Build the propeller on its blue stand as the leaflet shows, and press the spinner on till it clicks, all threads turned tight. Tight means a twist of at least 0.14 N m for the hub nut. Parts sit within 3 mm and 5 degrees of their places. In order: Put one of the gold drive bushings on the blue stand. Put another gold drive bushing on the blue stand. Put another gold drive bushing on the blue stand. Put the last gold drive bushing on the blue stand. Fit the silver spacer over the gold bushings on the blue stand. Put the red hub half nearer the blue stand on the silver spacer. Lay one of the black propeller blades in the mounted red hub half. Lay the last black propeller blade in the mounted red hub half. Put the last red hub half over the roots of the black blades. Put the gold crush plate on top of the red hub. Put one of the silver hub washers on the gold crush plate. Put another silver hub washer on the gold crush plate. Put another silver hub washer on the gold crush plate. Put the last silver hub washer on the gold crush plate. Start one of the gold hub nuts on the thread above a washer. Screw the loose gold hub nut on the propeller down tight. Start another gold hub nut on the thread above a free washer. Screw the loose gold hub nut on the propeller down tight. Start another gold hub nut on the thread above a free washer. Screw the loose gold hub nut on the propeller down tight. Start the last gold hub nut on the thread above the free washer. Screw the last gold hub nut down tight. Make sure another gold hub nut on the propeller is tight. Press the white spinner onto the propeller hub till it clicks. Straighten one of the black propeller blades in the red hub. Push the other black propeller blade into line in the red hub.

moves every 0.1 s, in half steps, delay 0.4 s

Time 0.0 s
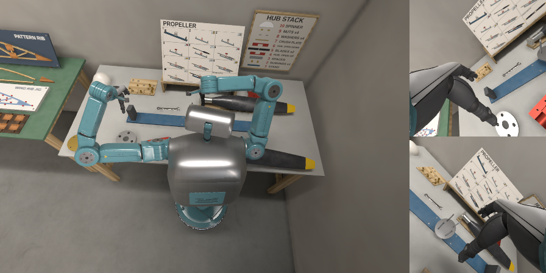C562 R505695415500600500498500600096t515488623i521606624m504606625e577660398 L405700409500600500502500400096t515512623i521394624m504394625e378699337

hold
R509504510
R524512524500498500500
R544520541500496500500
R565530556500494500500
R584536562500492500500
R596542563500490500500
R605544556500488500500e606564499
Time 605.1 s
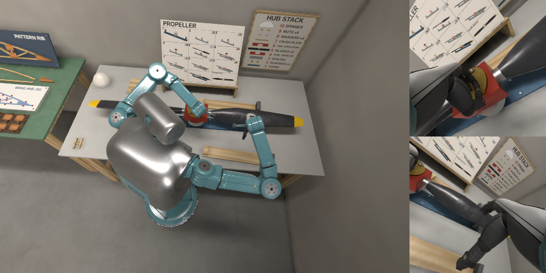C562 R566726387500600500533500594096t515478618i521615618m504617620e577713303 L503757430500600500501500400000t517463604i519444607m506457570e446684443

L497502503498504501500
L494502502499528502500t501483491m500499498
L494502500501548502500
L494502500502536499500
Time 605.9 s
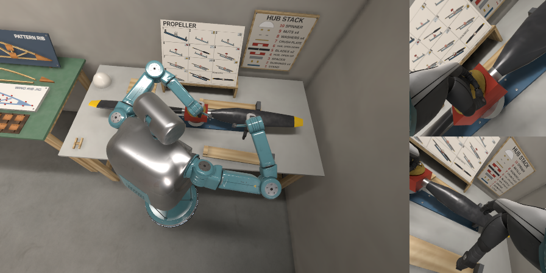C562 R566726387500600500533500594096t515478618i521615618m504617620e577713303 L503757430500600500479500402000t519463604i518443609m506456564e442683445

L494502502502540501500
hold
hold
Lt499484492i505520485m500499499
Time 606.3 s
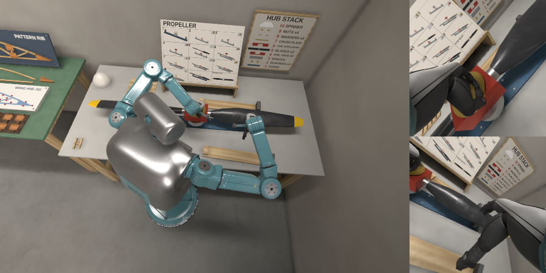C562 R566726387500600500533500594096t515478618i521615618m504617620e577712303 L503757430501600499467500406000t519463605i518442609m506456564e439682447

L496504499503506503500
L496504501503530503500
L496504501503550503500e463498515
L494504502503538503500
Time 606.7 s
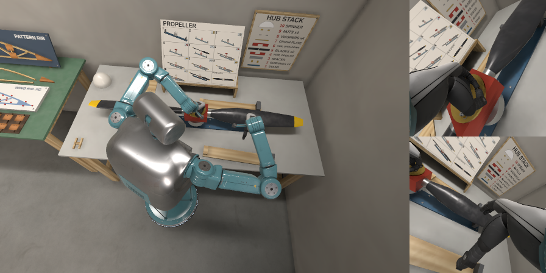C562 R566726387500600500533500594096t515478618i521615618m504617620e577712303 L503757430501600499452500413000t520463605i518442609m506456564e434682449

hold
hold
hold
L496504501505532503500t497484492i505521484
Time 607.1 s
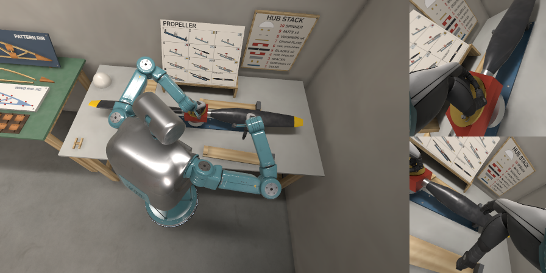C562 R565726387500600500533500594096t515478618i521615618m504617620e577713303 L503757430502600499437500423000t520464605i518442609m506455563e430682451

L496504501505554503500
L496504501503542503500
Lt495484491i505521483
L498504499506508505500
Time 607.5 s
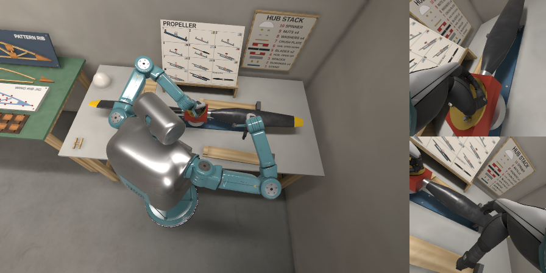C562 R566726387500600500533500594096t515478618i521615618m504617620e577713303 L503757431502600499433500426000t521464605i518442609m506455563e428682452

hold
L498504501504506505500
L498504501503528503500t497484492i505522481e486494502
L498504501502548501500
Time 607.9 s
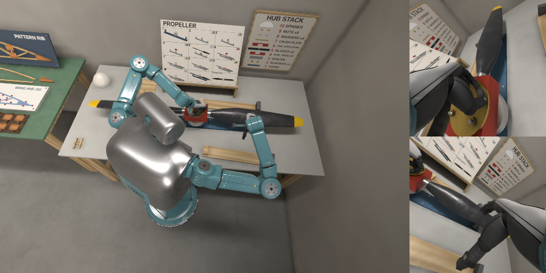C562 R565726387500600500533500594096t515478618i521615618m504617620e577713303 L503756431502600498417501445001t522464606i518442610m506455563e422684454

L498504501500538500500
hold
hold
hold
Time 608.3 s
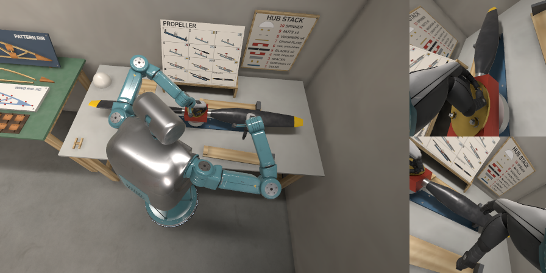C562 R565726387500600500533500594096t515478618i521615618m504617620e577712303 L503756431500600500412500453001t519464605i518441610m506455563e421683454

L499504496501530502500
L498504494501552502500e485494500
L498504494500540500500
hold
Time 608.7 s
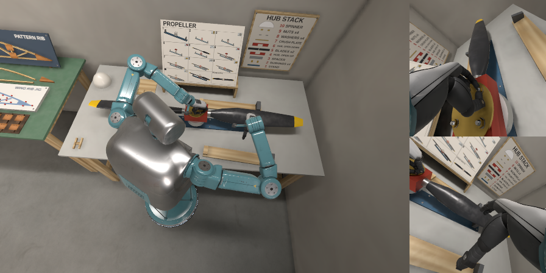C562 R565726387500600500533500594096t515478618i521615618m504617620e577712303 L503757431500600500406501467002t515465606i518441609m506455563e418683455

hold
hold
L500502492498500501500t501486493i504517488
L502502493498496501500t500495498i501506497
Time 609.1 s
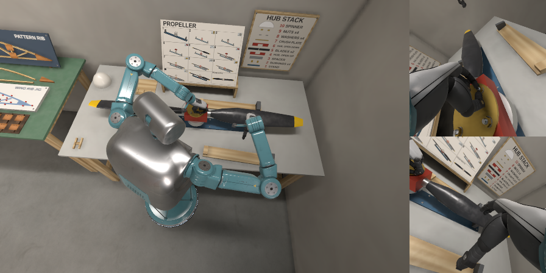C562 R566726387500600500533500594096t515478618i521615618m504617620e577713303 L503757432500600501400500490002t515465607i518442609m506455563e416682455

L502502493500496500500t500501500i500499500
L502502493500496500500i500498500
Lt501502500i500497500
L499502496500498500500t501503501i500497500
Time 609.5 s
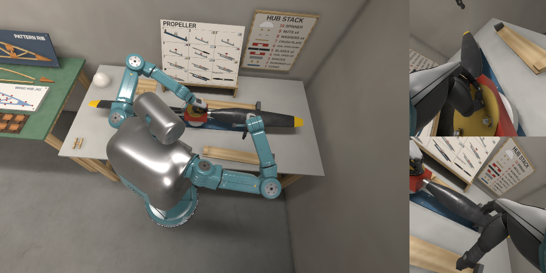C562 R565726387500600500533500594096t515478618i521615618m504617620e577713303 L503757432500600501400500491002t515465607i518442609m506455563e416682455

Lt501506501i499494499m500501502
L502502499t503505501m500501505
Lt503502499i500497499m500500506
Lm500500506
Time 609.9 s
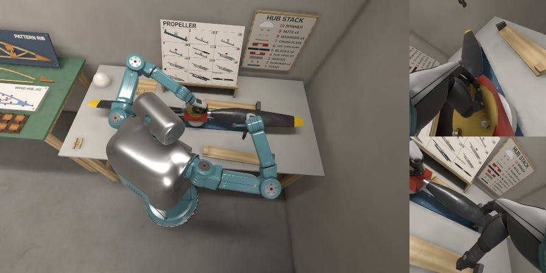C562 R565726387500600500533500594096t515478618i521615618m504617620e577713303 L503757431500600500401500487004t513466607i518440609m506455563e416682455

Li500501500m500500506
Lm500501505
L500500500500498500500t501498500i500502500
Lt501497499i500502499
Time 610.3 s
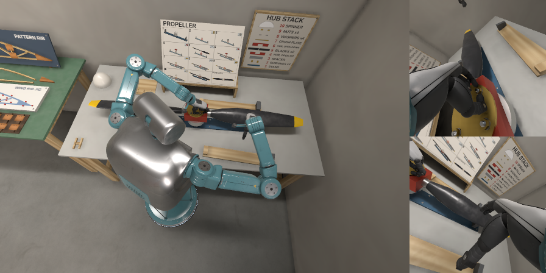C562 R565726387500600500533500594096t515478618i521615618m504617620e577713303 L504757431500600500401500487011t516472607i517435608m506456567e417682455

L499500498500496500500t500498500i500501500m500500501
L500500500500494500500t500498499i500502499
L500500500500490500500t500496498i501505498m500500497
L500500500500484500500t500501500i500501500m499500500
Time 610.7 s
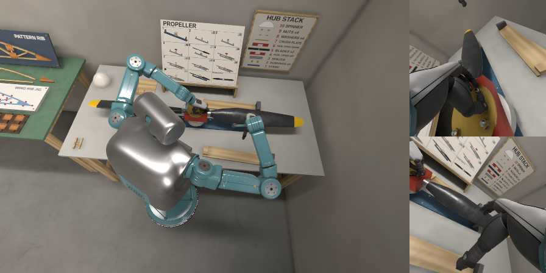C562 R565726387500600500533500594096t515478618i521615618m504617620e577713303 L504757431500600500401500487010t517471606i518435608m506456573e417682455

L500500500500476500500t500501501i500499501m500500501
L498500501500456500500e523494493
L498500501500440500500t500501501
L500500500500442500500
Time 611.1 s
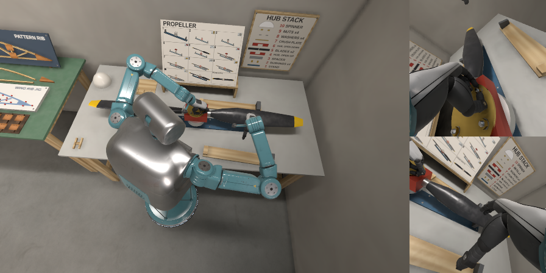C562 R565726387500600500533500594096t515478618i521615618m504617620e577713303 L503757431500600500402500482006t518468606i518438607m506457573e417683455

L499500498500454500500
L498500501500466500500
L498500501500476500500
hold
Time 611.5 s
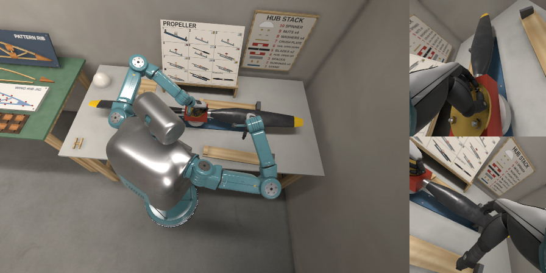C562 R565726387500600500533500594096t515478618i521615618m504617620e577712303 L503757431500600500409500458007t518469606i518438608m506457574e422682454

hold
L500500500501500502500
hold
hold
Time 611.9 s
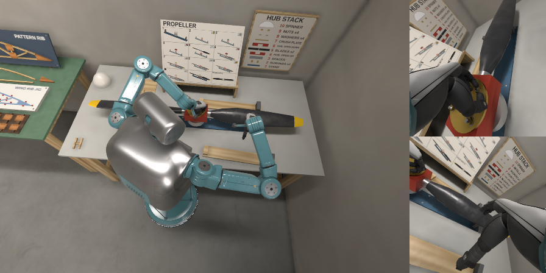C562 R565726387500600500533500594096t515478618i521615618m504617620e577712303 L503757431500600500427500432007t517469607i518437608m506457574e427683452

Lt500497499i500503500
Lt500495499i500505500
Lt500495500
L500502500501502498500t500501500i500505500
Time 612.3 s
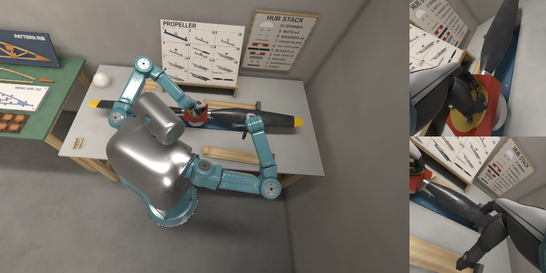C562 R565726387500600500533500594096t515478618i521615618m504617620e577712303 L503757431500600500429500430007t517469607i518437608m506457574e428682452

Lt501498498i501503498
L500502500500504500500t501490494i502509494m500500497
L500500500498508501500t502481490i503516489
L500500500500510500500t502480489i503518488m500500497
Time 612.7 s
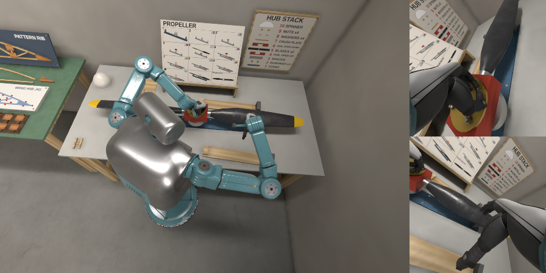C562 R565726387500600500533500594096t515478618i521615618m504617620e577712303 L503757431500600500429500430003t517467607i518441608m506457574e428682452

L500500500500512500500i503518488m500500497
L502500499500514500500m500500497
Lm500500497e496494499
Li503519487m500500497
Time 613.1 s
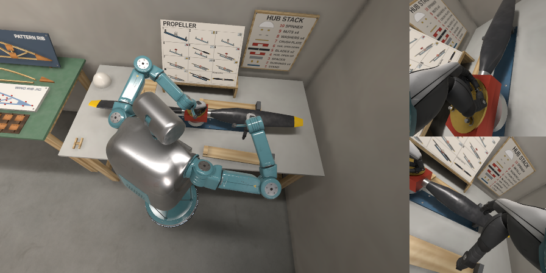C562 R565726387500600500533500594096t515478618i521615618m504617620e577712303 L503757431500600500426500433002t518467606i519442608m506456572e427683452

hold
Lm500500497
L502502499500506500500
L500502500500528500500m500500497
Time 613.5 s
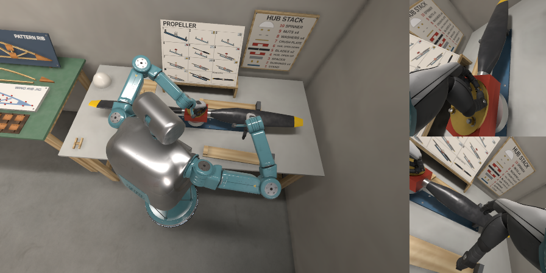C562 R565726387500600500533500594096t515478618i521615618m504617620e577713303 L503757431501600500421501438002t519466606i519442608m507456568e425682453

L498502499500546500500
L498502499500536500500
Lm500499499
hold
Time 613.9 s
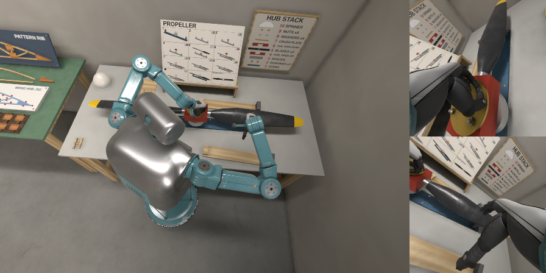C562 R565726387500600500533500594096t515478618i521615618m504617620e577713303 L503757431500600500419500442002t519466607i519442608m507456565e425682453

hold
L498502499500528500500
L499502498500552500500e474494504
L498502499500540500500
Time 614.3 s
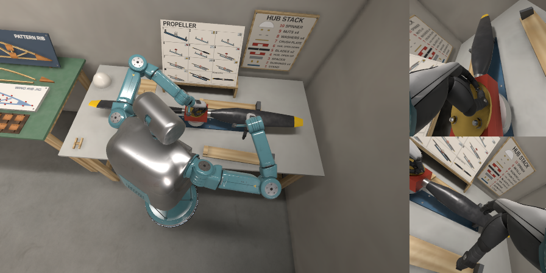C562 R565726387500600500533500594096t515478618i521615618m504617620e577713303 L503757431501600500409501459003t521466607i518441609m507456563e420683455

hold
hold
hold
L498502499502528501500t497483489i504519487
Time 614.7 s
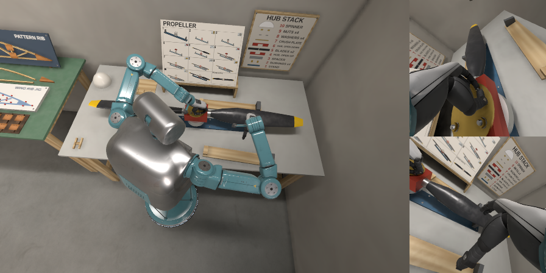C562 R565726387500600500533500594096t515478618i521615618m504617620e577713303 L503757431501600500402501480000t522464606i519443608m507455563e417683455

L499502498502552501500
L499502498502540499500
hold
L498502499
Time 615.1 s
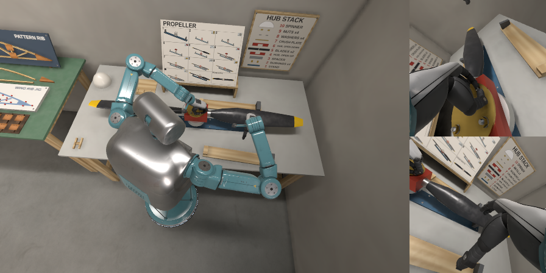C562 R565726387500600500533500594096t515478618i521615618m504617620e577712303 L503757431501600499402500482000t522464606i519442608m507455563e416682455

hold
L498502499502506499500
L499502498502528499500
L499502498504548499500t495483489i504520486
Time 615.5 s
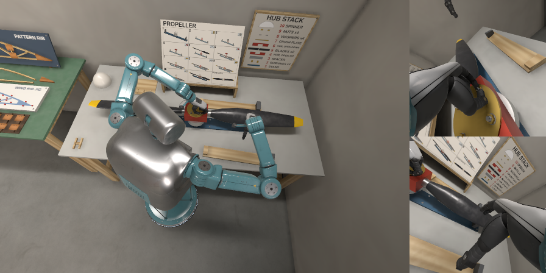C562 R565726387500600500533500594096t515478618i521615618m504617620e577712303 L503757431500600499400500506000t522464606i518442608m507455563e415682455

L499502496504540499500
hold
hold
L497504497502504499500
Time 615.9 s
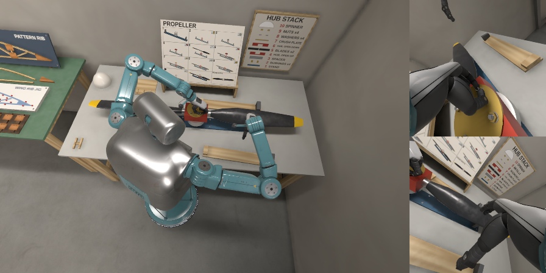C562 R565726387500600500533500594096t515478618i521615618m504617620e577712303 L503757431500600498402501518000t523464606i518442608m507455563e414683455

hold
hold
L496504495502522501500
L496504493502538501500t492482488i504521484
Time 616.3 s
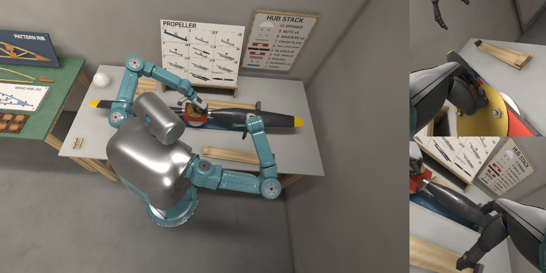C562 R565726387500600500533500594096t515478618i521615618m504617620e577712303 L503757432501600499404501530001t524464607i518442609m507455563e414686457

L496504493500530500500
hold
hold
hold
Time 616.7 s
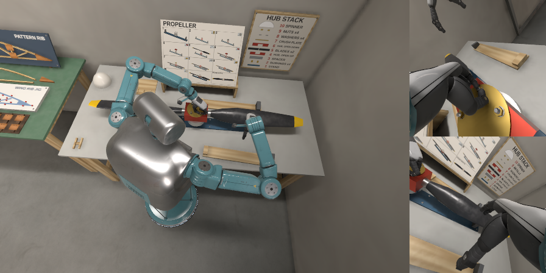C562 R566726387500600500533500594096t515478618i521615618m504617620e577712303 L504757432501600499408501539001t524464607i518442609m507455563e414688457

L498504492502500501500t496486491i503517488
L500504494502498501500t497495498i501506497
L500504492502498499500t500501500i499500500
L500504492502498499500i499498500
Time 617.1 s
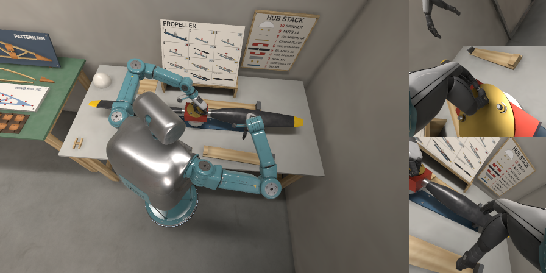C562 R566726387500600500533500594096t515478618i521615618m504617620e577712303 L504757432501600499411501546001t524464607i518442609m507455563e414692458

Lt500502500i500497500
L500504494500498500500t500503500i500496500
Lt498507501i499491501m500500502e503488497
Lt496508502i498490501m500501506
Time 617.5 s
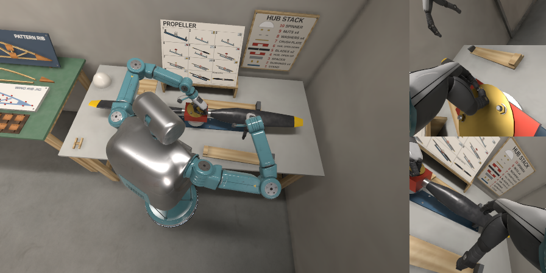C562 R565726387500600500533500594096t515478618i521615618m504617620e577712303 L504757432501600499410501543001t524465607i518442608m507455563e415691458

L500500492502500501500t494506501i498490501
Lt495500500i499497500m500500506
Li500501499m500500506
Li500503500
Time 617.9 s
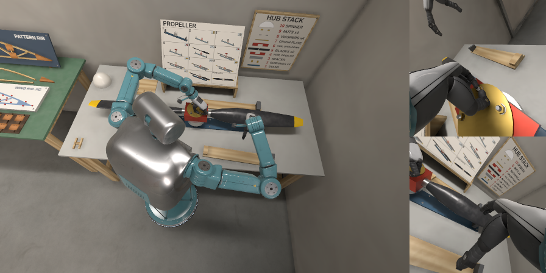C562 R565726387500600500533500594096t515478618i521615618m504617620e577712303 L504757432501600499409501542007t523470606i519440607m507455564e415690457

Lt499499499i500501499m500500503
Lt500497499i501503499m499500500
Lt500494498i501505498m500500497
Lt500501500i500501500m500500501
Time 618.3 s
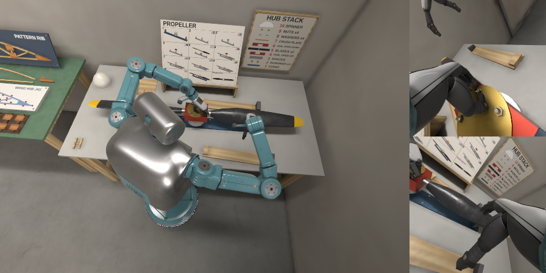C562 R565726387500600500533500594096t515478618i521615618m504617620e577712303 L504757431500600500409500542011t518471607i517434608m507456572e415689457

L500488500t500502501
L502470499t500503501i499498501
L498460501500494500500
L492464500500484500500
L486474502500474500500
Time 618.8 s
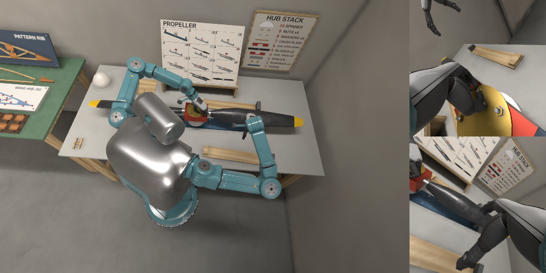C562 R565726387500600500533500594096t515478618i521615618m504617620e577712303 L504757431500600500409500542006t518468606i518438606m506457572e415689457

L482488503500466500500
L482498501500464500500
L482500501500464500500e489458485
L482500501500464500500e489460485
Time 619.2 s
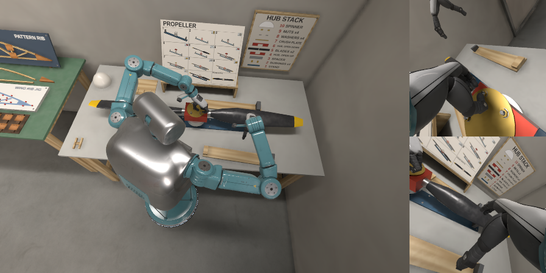C562 R565726387500600500533500594096t515478618i521615618m504617620e577712303 L503751431500600500408500539010t518471607i518436607m506457574e413685456

L482500501500464500500e493468485
L482500501498464501500e493478490
L482500501498464501500
L482500501500462500500
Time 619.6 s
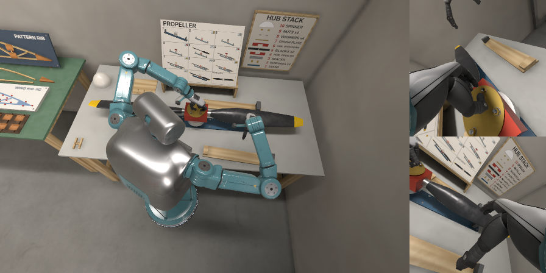C562 R565726387500600500533500594096t515478618i521615618m504617620e577712303 L499749431500600500401500512010t518471607i518436607m506456574e410676453

L482500501500462500500
L482498501500464500500
L482500501500464500500
L482502503500464500500e509492495
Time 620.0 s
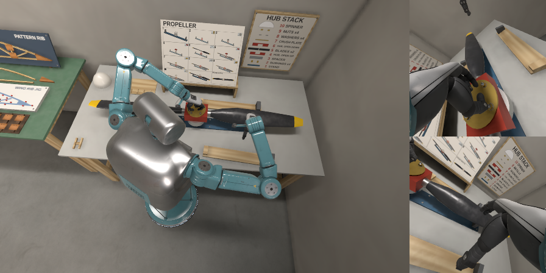C562 R565726387500600500533500594096t515478618i521615618m504617620e577713303 L495749432500600500401500485010t518471607i518436607m506456574e408671451

L482506501500464500500
L485514500500472500500
L494530500
L498536501
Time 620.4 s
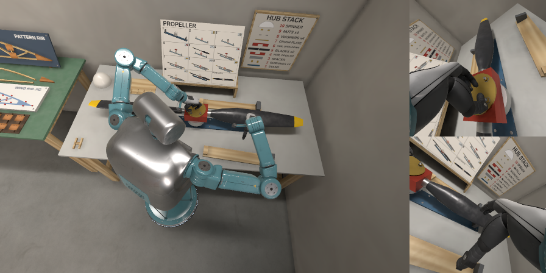C562 R565726387500600500533500594096t515478618i521615618m504617620e577713303 L491748432501600500409501459010t518471607i518436607m506456574e408671451

L500534500
L500524500
hold
hold
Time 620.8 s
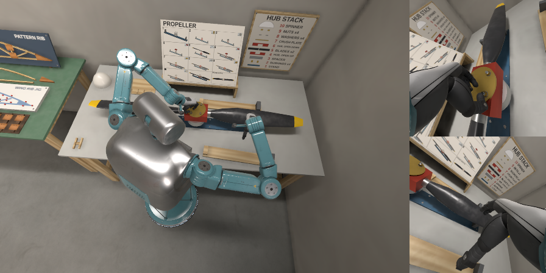C562 R565726387500600500533500594096t515478618i521615618m504617620e577712303 L488752432501600500418501442010t518471607i518436607m506456574e410671451

hold
L498500501501500502500t500495500i500505500
hold
Li501505500
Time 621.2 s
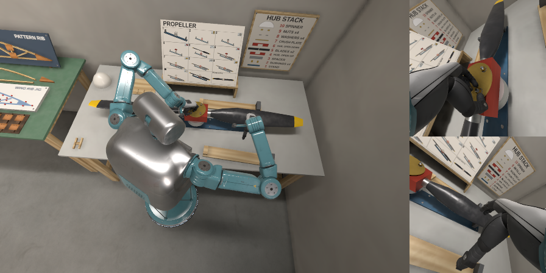C562 R565726387500600500533500594096t515478618i521615618m504617620e577712303 L488757432501600500418501442010t518471607i518436607m506456574e412675453

Li501505500
L500500500500502500500t500503499i501505500
L500500500498506501500t500499498i500503498m500500499
L499500498498508501500t501490495i501509494m500500497
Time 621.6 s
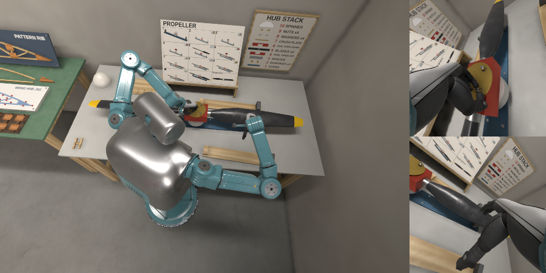C562 R565726387500600500533500594096t515478618i521615618m504617620e577712303 L488757432500600500418500442004t518467607i518440608m506456574e412675453

L499500498500508500500t502483491i503515489e497492497
L499500498500512500500t502483491i504517488m500500497e495494497
L499500498500514500500t502482490i504519487m500500497
Lm500500497
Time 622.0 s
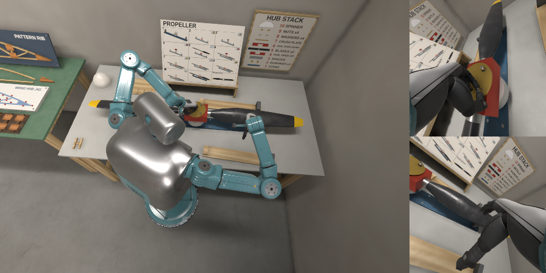C562 R565726387500600500533500594096t515478618i521615618m504617620e577712303 L488757433500600500417500445003t517468606i518442608m506456574e412675453

Lm500500497
L501500498m500500497
hold
L501500498500506500500m500500497
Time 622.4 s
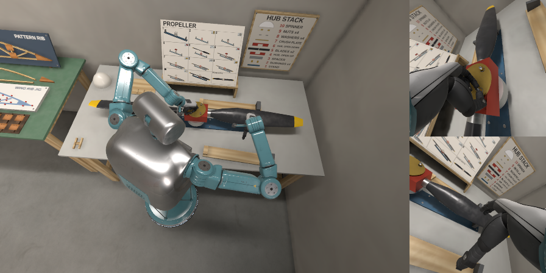C562 R565726387500600500533500594096t515478618i521615618m504617620e577712303 L488757433500600500413500451001t518465606i518442608m506456570e410674453

L499500498500528500500
L497500497500546500500
L495500497500536500500m500499498e474506504
hold
